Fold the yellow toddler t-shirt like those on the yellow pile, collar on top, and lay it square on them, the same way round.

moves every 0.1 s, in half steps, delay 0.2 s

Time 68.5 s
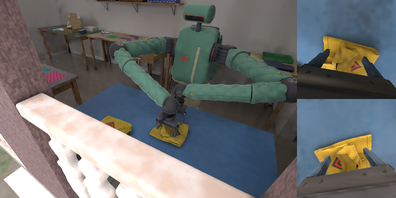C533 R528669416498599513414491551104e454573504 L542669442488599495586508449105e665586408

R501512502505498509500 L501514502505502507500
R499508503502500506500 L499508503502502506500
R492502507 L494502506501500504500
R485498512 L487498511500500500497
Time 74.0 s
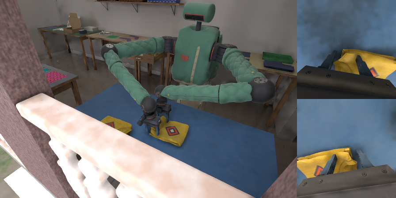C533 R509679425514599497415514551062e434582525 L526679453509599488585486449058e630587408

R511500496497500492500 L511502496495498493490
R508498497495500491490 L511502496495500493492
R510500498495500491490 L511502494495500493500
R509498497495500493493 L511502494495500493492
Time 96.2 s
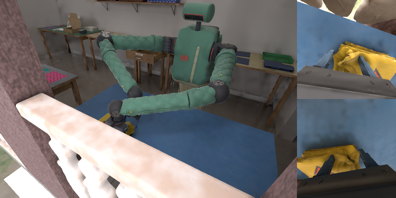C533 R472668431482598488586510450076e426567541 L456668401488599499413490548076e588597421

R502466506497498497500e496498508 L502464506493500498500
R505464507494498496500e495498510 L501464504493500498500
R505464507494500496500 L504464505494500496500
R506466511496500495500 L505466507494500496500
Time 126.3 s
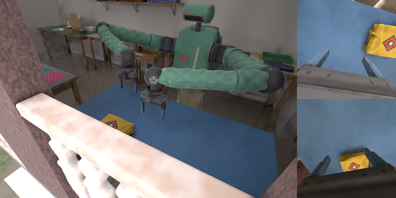C533 R468629474497600494586499449104e413556590 L508628407498600496414500551104e636574408

R490476544506500498500e499500528 L551476507503500497500
R495482532504500499503 L539480503504500499503
R496486523 L527488503
R499490515502500499500 L518490502
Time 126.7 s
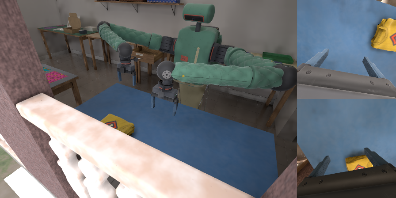C533 R465623486499600498586500449107e413557601 L521622409500600499414500551108e648571408

L510494503
hold
hold
R503496501
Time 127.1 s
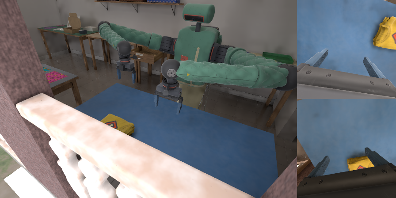C533 R464621489500600499586500449110e412557605 L525621410500600500414500551110e652571408

hold
R503496501
hold
hold
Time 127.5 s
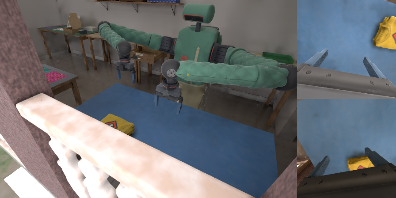C533 R464621489500600499586500449110e412557605 L525621410500600500414500551110e652571408

hold
hold
hold
hold
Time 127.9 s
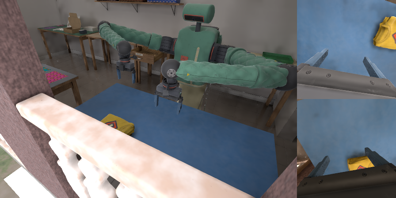C533 R464621489500600499586500449110e412557605 L525621410500600500414500551110e652571408

done
